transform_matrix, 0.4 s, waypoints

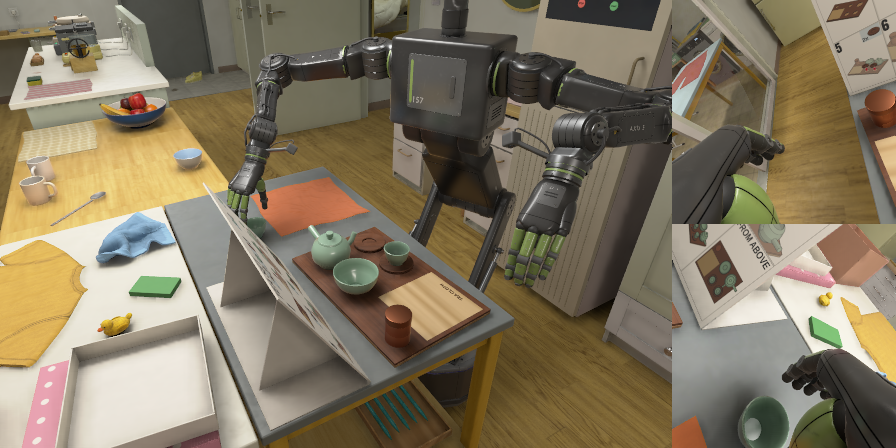R 513 -298 834, 0 0 -100, 98 20 0, 86, tips 15 -4 124, 21 97 125, 4 97 126, -13 97 122, -27 95 107. L 498 404 977, 0 0 -100, -100 -1 0, 96, tips 15 12 123, 21 -104 125, 4 -106 126, -12 -107 122, -28 -104 102. Base. Camera 1184 562 1444, -65 -55 -52, -63 78 -3
right matrix: -0.201 0.980 0.003 0.513 0.980 0.201 0.004 -0.298 0.004 0.004 -1.000 0.834; gripper: 0.086; thumb: 0.015 -0.004 0.124; index: 0.021 0.097 0.125; middle: 0.004 0.097 0.126; ring: -0.013 0.097 0.122; little: -0.027 0.095 0.107
left matrix: 0.012 -1.000 -0.002 0.498 -1.000 -0.012 -0.005 0.404 0.005 0.002 -1.000 0.977; gripper: 0.096; thumb: 0.015 0.012 0.123; index: 0.021 -0.104 0.125; middle: 0.004 -0.106 0.126; ring: -0.012 -0.107 0.122; little: -0.028 -0.104 0.102
base: 0.000 0.000 0.000

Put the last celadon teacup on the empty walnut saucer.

right matrix: -0.202 0.979 -0.002 0.513 0.979 0.202 0.009 -0.296 0.009 -0.001 -1.000 0.798; index: 0.021 0.097 0.126; middle: 0.004 0.098 0.125; ring: -0.012 0.097 0.122; little: -0.028 0.098 0.105
left matrix: 0.012 -1.000 -0.002 0.498 -1.000 -0.012 -0.004 0.404 0.004 0.002 -1.000 0.978; index: 0.021 -0.106 0.125; ring: -0.012 -0.106 0.122
